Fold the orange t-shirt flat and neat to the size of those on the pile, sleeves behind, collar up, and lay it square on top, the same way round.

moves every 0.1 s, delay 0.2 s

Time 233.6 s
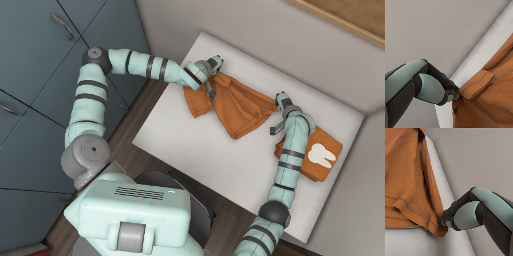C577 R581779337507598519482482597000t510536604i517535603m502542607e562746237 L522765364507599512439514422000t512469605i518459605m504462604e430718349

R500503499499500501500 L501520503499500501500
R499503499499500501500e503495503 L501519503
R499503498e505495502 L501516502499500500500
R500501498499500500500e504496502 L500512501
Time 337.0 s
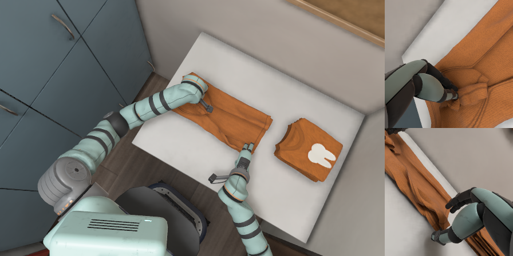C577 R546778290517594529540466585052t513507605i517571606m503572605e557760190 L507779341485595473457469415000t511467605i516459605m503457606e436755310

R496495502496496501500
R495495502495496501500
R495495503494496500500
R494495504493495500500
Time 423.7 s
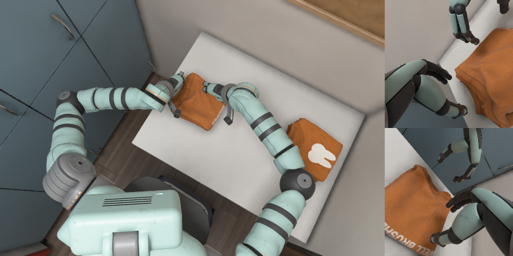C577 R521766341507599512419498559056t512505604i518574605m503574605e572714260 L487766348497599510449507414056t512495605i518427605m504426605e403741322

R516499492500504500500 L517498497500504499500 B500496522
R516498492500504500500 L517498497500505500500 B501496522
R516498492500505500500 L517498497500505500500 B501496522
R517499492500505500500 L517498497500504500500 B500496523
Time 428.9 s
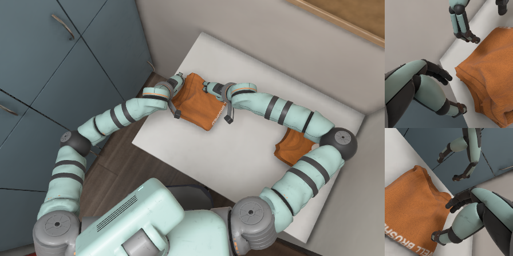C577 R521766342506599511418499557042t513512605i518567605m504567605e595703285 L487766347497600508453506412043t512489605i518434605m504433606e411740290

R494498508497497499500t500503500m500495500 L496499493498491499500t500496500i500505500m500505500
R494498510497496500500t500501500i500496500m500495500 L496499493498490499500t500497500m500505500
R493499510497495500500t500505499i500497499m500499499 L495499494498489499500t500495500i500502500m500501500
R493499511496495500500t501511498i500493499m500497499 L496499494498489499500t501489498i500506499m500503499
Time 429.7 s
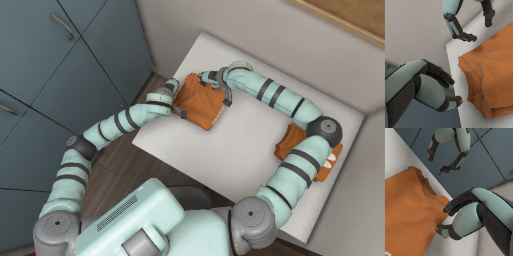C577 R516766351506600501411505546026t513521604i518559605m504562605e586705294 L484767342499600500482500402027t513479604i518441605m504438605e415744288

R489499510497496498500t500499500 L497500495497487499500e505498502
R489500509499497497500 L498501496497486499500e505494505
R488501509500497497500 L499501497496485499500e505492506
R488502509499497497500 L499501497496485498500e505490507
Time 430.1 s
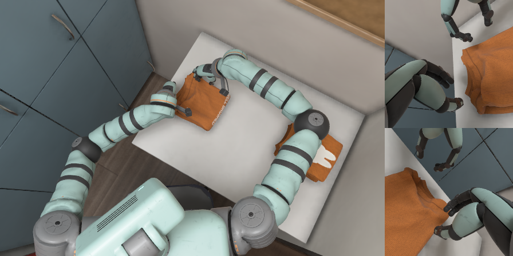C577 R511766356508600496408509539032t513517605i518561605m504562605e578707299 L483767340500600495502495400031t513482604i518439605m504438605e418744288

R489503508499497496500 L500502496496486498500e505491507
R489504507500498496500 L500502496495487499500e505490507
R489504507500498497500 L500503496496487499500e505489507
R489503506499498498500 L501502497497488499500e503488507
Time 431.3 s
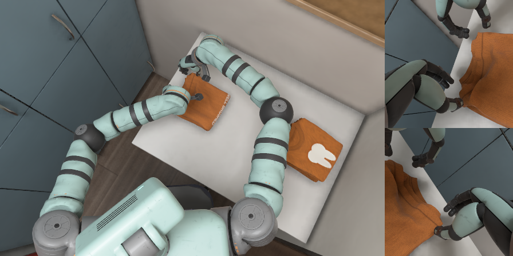C577 R500772365520598494407521529032t513517605i518561605m504562605e558710308 L484772337511598483550480416032t513482604i518439605m504438605e423734294

hold
R499498499
hold
L498498498
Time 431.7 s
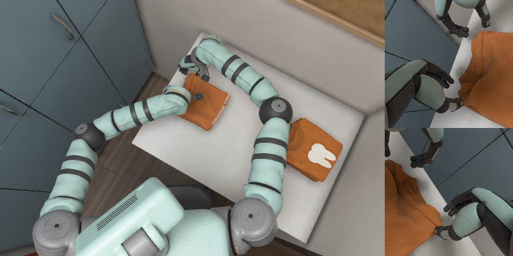C577 R500772366520598494407521529032t513517605i518561605m504562605e559710308 L484772337511598482550479416032t513482604i518439605m504438605e423733295

L497498498
hold
hold
hold
Re496506500
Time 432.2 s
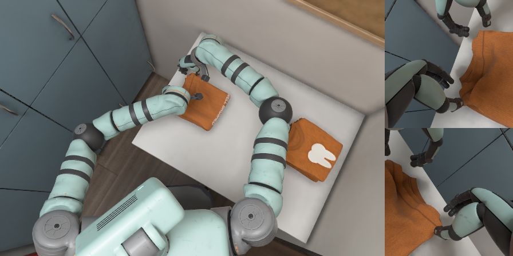C577 R500772366520598494407521529032t513517605i518561605m504562605e559710308 L484772337511598482550479416032t513482604i518439605m504438605e422733295

Re496518497
Re495528495
Re492530495
Re489528494
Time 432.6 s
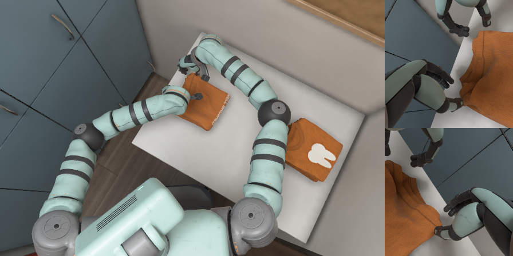C577 R500772365520598494407520529032t513517605i518561605m504562605e558717306 L484772337511598482550479416032t513482604i518439605m504438605e422733295

Re486527494
Re483527493
Re481525494
Re477523493
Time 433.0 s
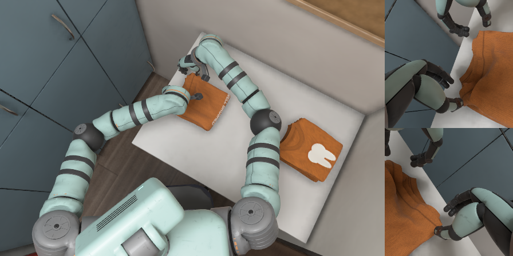C577 R500772366519598494407520529032t513517605i518561605m504562605e553729303 L484772337511598482550479416032t513482604i518439605m504438605e422733295

Re474520493
Re480513495
hold
R499498499
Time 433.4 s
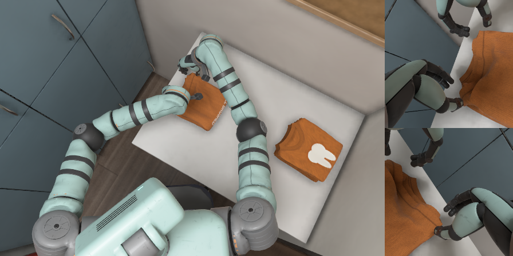C577 R500772365519598494407520529032t513517605i518561605m504562605e545738300 L484772337511598482550479416032t513482604i518439605m504438605e422733295

hold
hold
R499500499 L500500500501500500500
R499502499500500501500 L499502501
R498504499501501502500 L499504501502499501500
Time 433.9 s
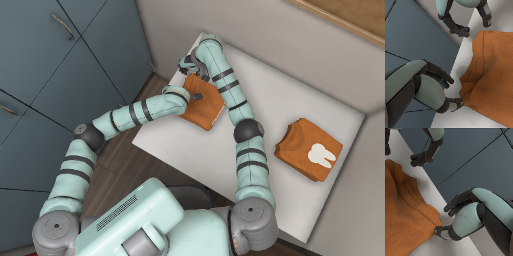C577 R500773366520598494407521529032t513517605i518561605m504562605e544738300 L484772337510598482550480416032t513482604i518439605m504438605e422733295

R498506499501501502500 L499506502503499502500
R499507498501501502500 L500507501
R500508498501501503500 L500508500502499501500
R500508499 L500509500
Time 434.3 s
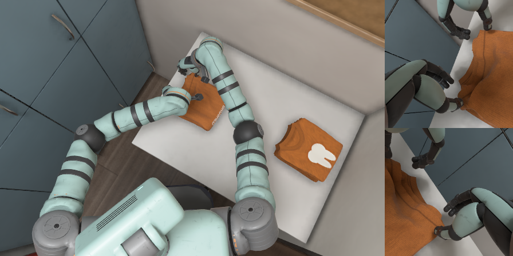C577 R499776366517598495406518531032t513517605i518561605m504562605e545740298 L484776338509598485551483416032t513482604i518439605m504438605e423734294

R500509499 L500509499
R500509498 L500508498
R500508498 L500508498
R500505498 L500507498
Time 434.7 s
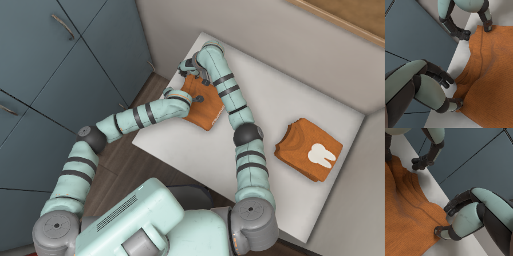C577 R499781366515599495406516531032t513517605i518561605m504562605e545742297 L484780338508599487552484416032t513482604i518439605m504438605e424736293

R500504498 L500504498
L500501499
hold
hold
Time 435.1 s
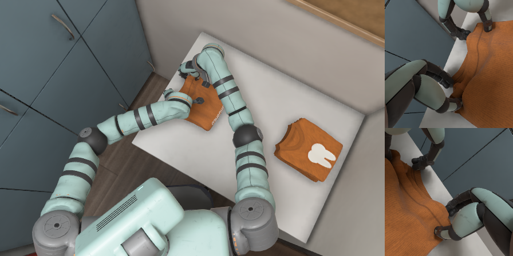C577 R499783365515599495406516531032t513517605i518561605m504562605e544743296 L484783338508599487552484416032t513482604i518439605m504438605e424737293

Lt500501500
hold
hold
R499498498 Lt500501501
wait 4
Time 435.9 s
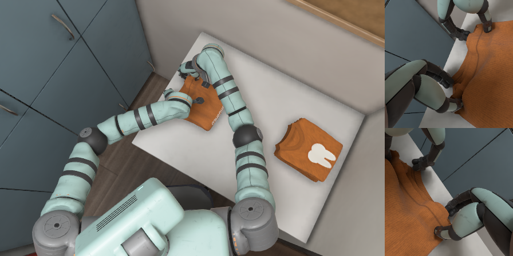C577 R499783365515599495406516531032t513517605i518561605m504562605e544743296 L484783338508599487552484416033t512484605i518439605m504438605e424737293

R499499499 L500499498t500499500
R500500499 L500501498
R500501499
R500502499 L499501498
R500501498 L499502498t500499499
R500501498 L500502499
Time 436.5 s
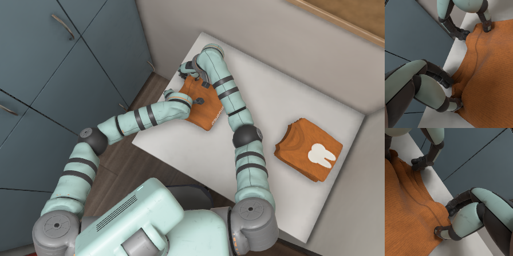C577 R499784365515599495406516531032t513517605i518561605m504562605e544743296 L484784338508599487552484416033t512483605i518439605m504438605e424737292

R501502499 L500501499
Ri500501500 L500502499
Lt501500500i500499501
R500501499
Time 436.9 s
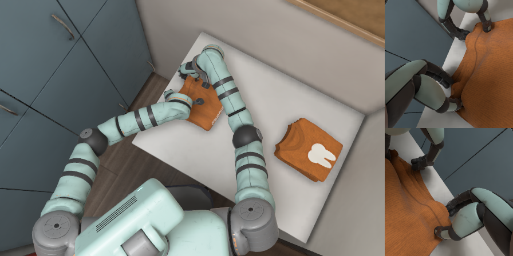C577 R499784365515599495406515531032t513517605i518561605m504562605e544743296 L484784338508599487552484416032t512483604i518439605m504438605e425738292

hold
Ri500501501
hold
Ri500502501
Rt500503500i500498500m500498500 L500502498t500498500i500502500m500503500
R502501499500500499500t500505500i500495500m500495500 Lt500496500i500505500m500505500
R503501498499500498500t500505500 L501501497498500499500m500505500
R503501498499500498500t500505500i500495500m500495500 L501501496t500496500i500504500m500505500
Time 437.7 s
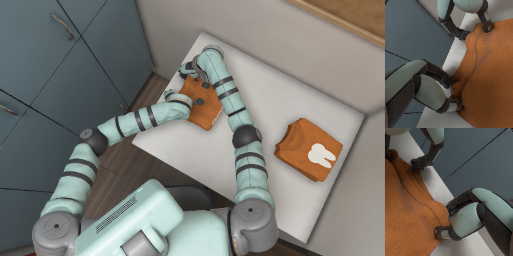C577 R499784365515599495406515531028t512519605i517559605m504560605e544743296 L484784338508599487552485416029t513482604i517441605m504440605e425738292

R502501498t500505500i500495500m500495500 L501501496498500499500t500496500i500504500m500505500
R503500498500500498500t500505500i500495500m500495500 L501501497t500496500i500504500m500505500
R503500498t500505500i500495500m500495500 L501500497t500496500i500504500m500505500
R503501498499500498500t500506500i500495500m500495500 L501500496498500499500t500496500i500504500m500505500
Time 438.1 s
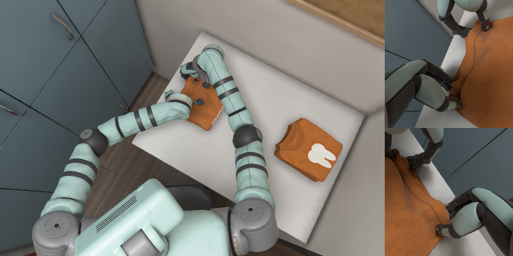C577 R501784365517598495407518531018t512523605i517553605m504554605e545743296 L485785337510598485552482416019t513478604i517447605m504446605e425738292

R503500498499500498500t500506500i500494500m500495500 L502501496t500496500i500504500m500505500
R503500498t500506500i500494500m500495500 L501501497499501499500t500496500i500504500m500505500
R503501498500500499500t500507500i500493500m500495500 L501500497498501499500t500496500i500505500m500506500
R503501498499500498500t500508499i500492499m500494500 L502501496t500495500i500505500m500506499
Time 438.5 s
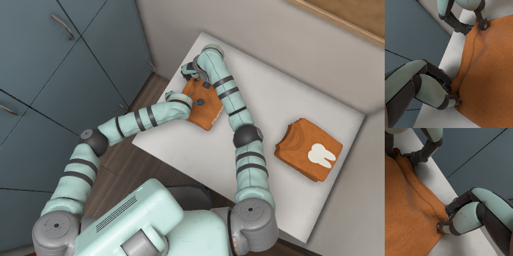C577 R501784364519598494407520531009t513527605i518548606m504549606e545743296 L485785336511598483551480417011t513475604i517451605m504451606e425738292

R503501499t500504499i500491498m500494500 L502501496499500500500t500495500i500506500m500507499
R503501499500500499500m500493499 Lt500494500i500506499m500507499
Ri500496499m500492499 Lt499499499i500507498m500507499
Rt500511497i499495498m500496498 Lt499496499i500504499m500502499
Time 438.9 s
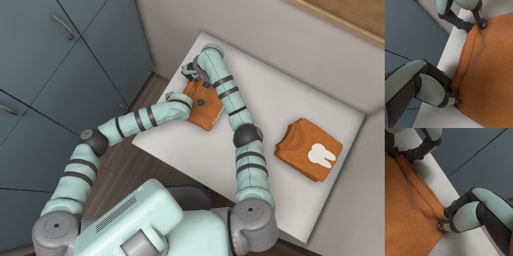C577 R502784364521597493407522531005t513526606i518544606m503545607e545743297 L486784335512598481551478417005t513473605i518455606m503457606e425738292

Rt501519494i499490496m500495496 Lt500488496i499508497m500504497
Rt502525491i498485494m501493495 Lt501480494i499512495m501506496
R501501499t502526490i498484493 Lt502477492i499514494m501507496
hold
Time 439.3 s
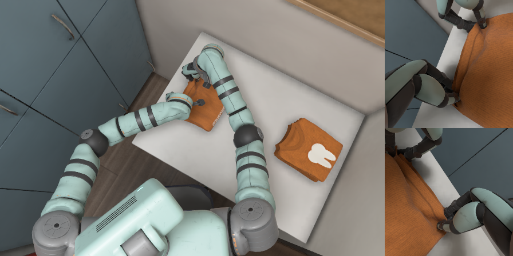C577 R502784364522597493408523531002t513528605i519544606m503543605e545743297 L486785335512598481551478417001t513471605i518458605m503459605e425738292

hold
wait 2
Li502514494
hold
hold
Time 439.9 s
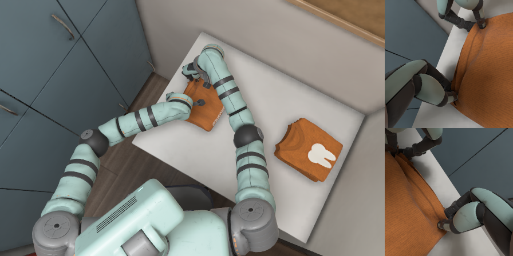C577 R503785364522597493408523531002t513529605i517543606m504543606e545743297 L486784335512598481551478417000t512470604i515457606m504460605e425738292

hold
Lm500505498
Lt502480492i496514494
hold
Lt502479492
R501498499500500501500 L500498499501500500500m500505498
R502495499501500502500 L500495498502500501500m500505497
R502491498502500504500 L500492498503500502500i497514493
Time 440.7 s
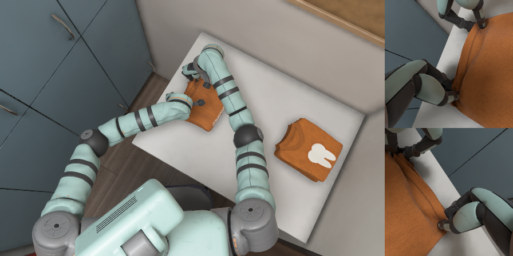C577 R502784364521597493407523531002t513529605i517543606m504543606e545743297 L486784335512598481551478417000t513470605i519459605m504462604e425738292

R502488497502500505500 L501488498504500503500t502478491m500505497
R502486497502501505500 L501486497504500503500i497515493
R502484498502501505500 L500484497505501503500
R501483498502500506500 L500484498505501504500
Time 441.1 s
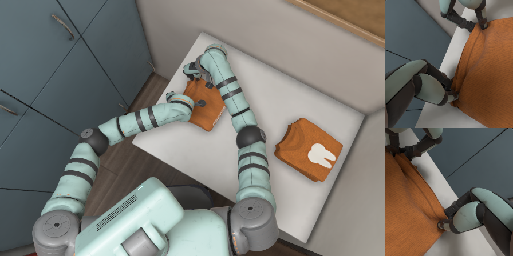C577 R503781364516599496406516531002t513529605i517543606m504543606e549744295 L486781335508599486552484416000t512469605i518457606m503462604e425737292

R501484497502500506500 L500484498505500504500
R502484497502500506500 L500484497505500504500
R502484498502501506500 L500484497505501503500e501489506
R501485498501501505500 L500485498504501503500e500484508
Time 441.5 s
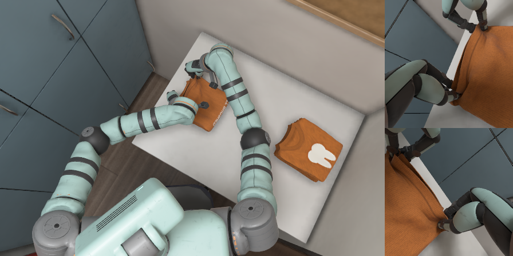C577 R504774363507600499406507532002t513529605i517543606m504543606e552745294 L486774335503600494552493415000t512469605i518457606m503463604e427735294

R501487498501500504500 L500487498504500503500e501485508
R500489498501500504500 L500489498503500502500e501487506
R500492498501500503500 L500491498502500502500e501489505
R500494498 L499494498e501493503
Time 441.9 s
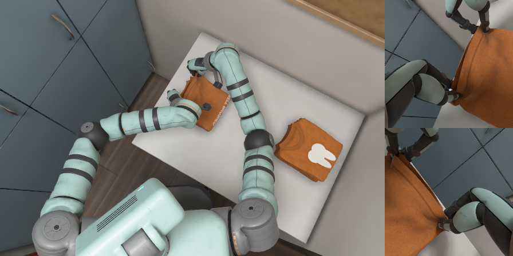C577 R504769363500600501406499533002t513529605i517543606m504543606e554746293 L487769334498600500551501414000t512469605i518457606m503463604e427729297

hold
hold
hold
hold
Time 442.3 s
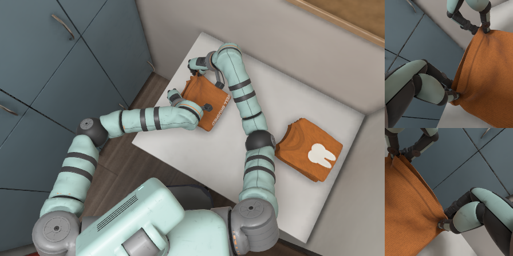C577 R505767363498600502406497533001t513529605i517543606m504543606e555746293 L487767334497600502551503414000t512469605i518457606m503463604e427727298

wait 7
R501500498 L501499498
R503501497500499500500 L503501497500501499500e501496501
R505503496500499499500 L504503496e501494502
R505504495499499498500 L505504495500501498500e502497501
R505505495499498498500 L505506495499501498500
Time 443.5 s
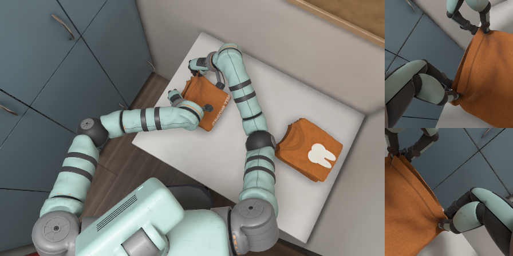C577 R506768362498600502405497532002t513529605i517543606m504543606e556746292 L488768334498600501550502414000t512469605i518457606m503463604e427725298

R504506495499498498500 L504507496498501498500
R503508495499499498500 L503508496498500498500
R503509496499499498500 L503508496498500498500
R503509496499500497500 L503509496498500498500
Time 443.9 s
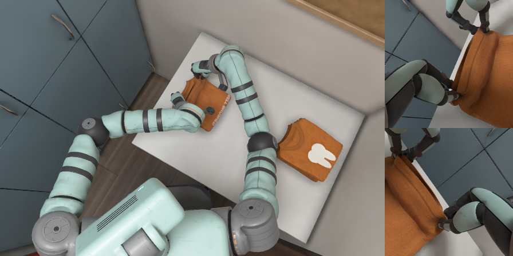C577 R508772360501600500405501530002t513529605i517543606m504543606e557747291 L490772332500600499550499413000t512469605i518457606m503463604e428727297

R502509496 L502509497498500499500
R501509497500500498500 L501509498498500499500
R500508498500500497500 L500508498498500499500
R499506498 L500506498499500499500
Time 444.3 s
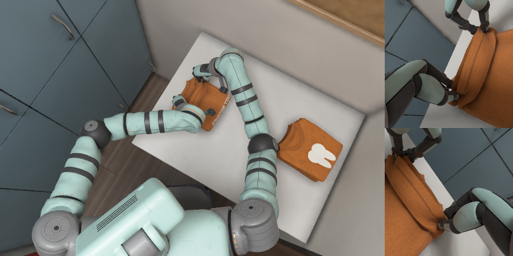C577 R510776359504600499405504530002t513529605i517543606m504543606e557748290 L492777331502600496550496413000t512469605i518457606m503463604e429730296

R499504498499500499500 L499504498499500499500
R500502498 L499502498
hold
hold
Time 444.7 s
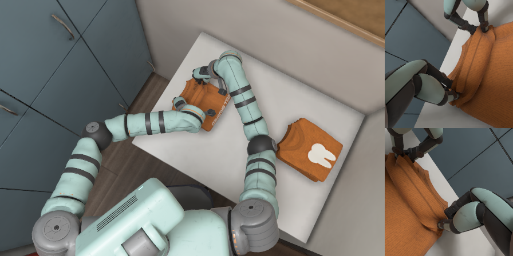C577 R510780359506600498405507530002t513529605i517543606m504543606e556749289 L492780331503600494550493413000t512469605i518457606m503463604e429731296

hold
R498497500 L499497500
R496496500t502517494i500491496m500498498 L498497501t502486494i499509496m501499499
R496496500t501501498i501506500m499510499 L497497502t501502499i500492501m500487502
R496496500t500489499i500517499m499513499 L497496502t500514500i500483500m500477502
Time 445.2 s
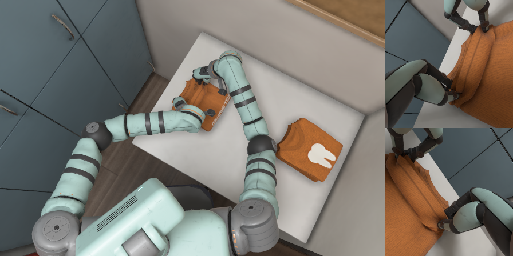C577 R510779359506600498405507530002t513529605i517543606m504543606e556749290 L492780331503600494550493413000t512469605i518457606m503463604e429731296

R496497500t500485499i500518499m500517499 L497496501t500517501i500481500m500481501
R496497499t500485500i499516499m500513500 L497496501t500515501i499484499m501487500
R496496499t500493500i500507500 L498496501t500507500i499493499m501493499
R496496500 L498496501
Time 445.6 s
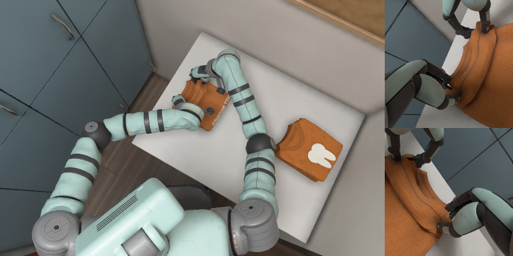C577 R508779360506600498405507530026t513520604i518559605m503558605e555748291 L491779332503600494550493413026t513480605i519442606m503443606e428730296

R496496500i500499500 L497497502m500498500
R496496499 L497497502
R496496499 L497496501
R497496500m500499500 L498496501
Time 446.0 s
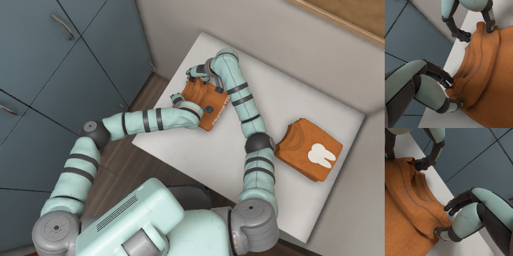C577 R507778360506600498405507530035t513516604i518563605m503563605e554747291 L490778334503600494550493413035t513484605i518437605m503438605e428730296

R498497500 Lt500499500
hold
hold
hold
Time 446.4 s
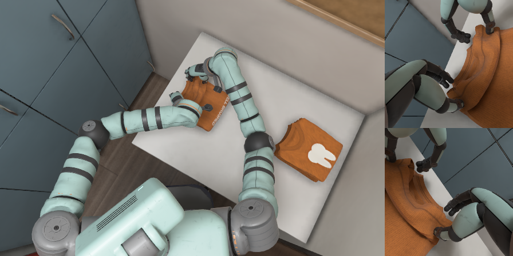C577 R506777360506600498405507530035t513515604i518563605m503562605e554747292 L490777334503600494550493413034t513484605i518437605m503437605e427729296

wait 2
R499501499501500500500 L499501499501500500500
R499504499501500501500 L499504499502500501500
R499505499501500502500 L499505499502500501500
R499506499501500502500 L499506499502500501500
R499507499501500503500 L498507500502500501500
